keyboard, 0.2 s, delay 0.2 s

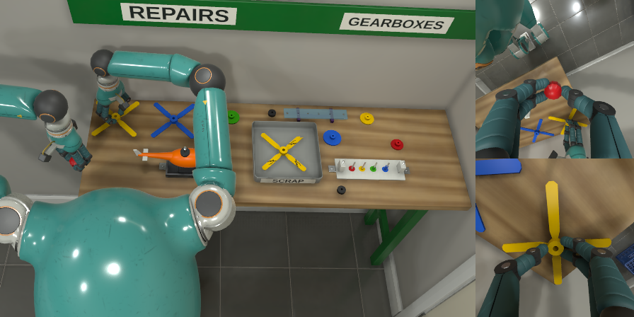R -288 1303 942, 0 100 0, -70 0 -72, 18, tips 0 -19 146, 12 17 147, -12 17 147. L -348 1166 692, 1 100 1, -87 0 50, 17, tips 0 17 144, 12 -16 146, -12 -17 146. Base. Camera 1342, 6 85 52, 100 -7 0

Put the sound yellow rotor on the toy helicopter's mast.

R> d9 r40 s7 x16 index 0 -1 0 middle 0 -1 0 L> x15
